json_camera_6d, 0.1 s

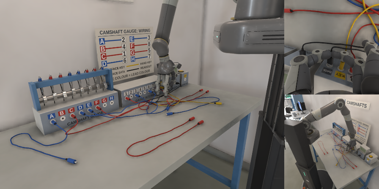R 178 -51 1193, 26 86 43, -65 49 -58, 0, tips 0 -13 159, 30 94 176, 0 7 161, -30 95 176. Base. Camera 1255, -4 -94 -33
{"arm": {"position": [0.178, -0.051, 1.193], "rotation": [0.712, 0.126, -0.691, -0.652, 0.486, -0.582], "gripper": 0.000, "thumb": [0.000, -0.013, 0.159], "index": [0.030, 0.094, 0.176], "middle": [0.000, 0.007, 0.161], "ring": [-0.030, 0.095, 0.176]}, "base": [0.000, 0.000, 0.000]}

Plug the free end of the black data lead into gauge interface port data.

{"arm": {"position": [0.174, -0.052, 1.197], "rotation": [0.711, 0.125, -0.692, -0.652, 0.485, -0.582], "gripper": 0.000, "thumb": [0.000, -0.004, 0.154], "index": [0.030, 0.094, 0.176], "middle": [0.000, -0.005, 0.153], "ring": [-0.030, 0.095, 0.176]}, "base": [0.000, 0.000, 0.000]}
